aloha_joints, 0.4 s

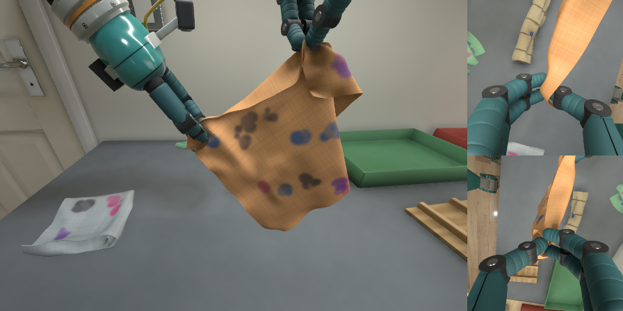R joints 131 48 -111 98 127 -70 42, 437 -82 296, 0 0 -100, 95 31 0, 0, tips 0 -6 143, 12 5 145, -12 6 145. L joints 85 60 -78 113 -91 48 -91, 453 49 179, 18 -50 -84, -95 -33 -1, 0, tips 0 6 143, 12 -4 145, -12 -7 145. Torso joints 486. Base. Head 0 30. Camera 199 0 287, 87 0 -50, 0 -100 0
[1.484, 1.054, -1.368, 1.968, -1.591, 0.838, -1.586, 0.00, 0.000, 0.006, 0.143, 0.012, -0.004, 0.145, -0.012, -0.007, 0.145, 2.287, 0.846, -1.941, 1.707, 2.210, -1.217, 0.732, 0.00, 0.000, -0.006, 0.143, 0.012, 0.005, 0.145, -0.012, 0.006, 0.145, 0.486, 0.000, 0.000, 0.000, 0.000, 0.524]

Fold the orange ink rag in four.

[1.578, 1.044, -1.357, 1.922, -1.432, 1.039, -1.770, 0.00, 0.000, -0.008, 0.135, 0.012, 0.006, 0.139, -0.012, 0.007, 0.139, 2.270, 0.863, -1.930, 1.747, 2.183, -1.205, 0.613, 0.00, 0.000, 0.008, 0.135, 0.012, -0.007, 0.139, -0.012, -0.007, 0.139, 0.486, 0.000, 0.000, 0.000, 0.000, 0.524]
